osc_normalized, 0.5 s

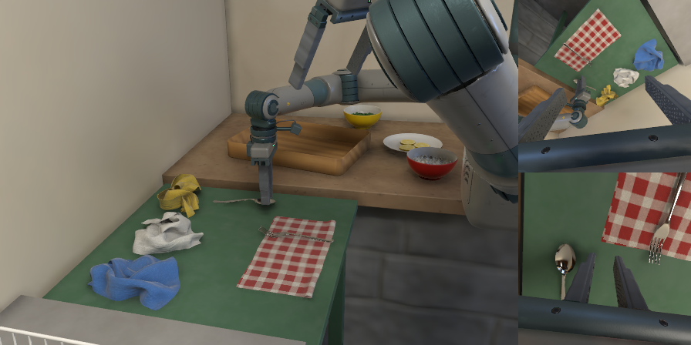R 609 -182 63, -1 0 -100, -8 100 0, 30. L 388 174 491, 39 -27 -88, 58 82 0, 128. Base. Camera 241 1066 694, 27 -88 -39, -96 -28 -4

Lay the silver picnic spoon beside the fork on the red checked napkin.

[0.366, -0.328, -0.057, 0.006, -0.001, 0.078, 0.54, 0.000, -0.002, 0.000, 0.000, 0.000, 0.000, -1.00, 0.000, 0.000, 0.000]
